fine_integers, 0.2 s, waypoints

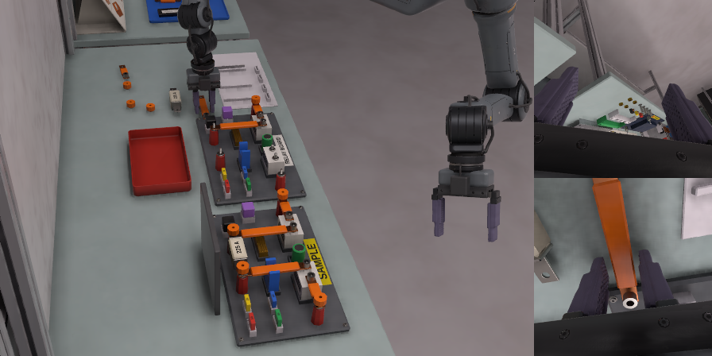R 245 -435 21, 4 9 -100, -85 53 1, 36. L 363 505 237, 31 41 -86, -26 90 34, 94. Base. Camera 1332 897 1098, -57 -55 -61, -72 69 5
24493,-43490,2105,-14770,26818,825,3563,36307,50549,23689,-2812,27034,5558,9400,0,0,0

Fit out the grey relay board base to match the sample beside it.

24494,-43491,2122,-14771,26816,824,0,36315,50544,23695,-2814,27032,5555,9400,11,8,0
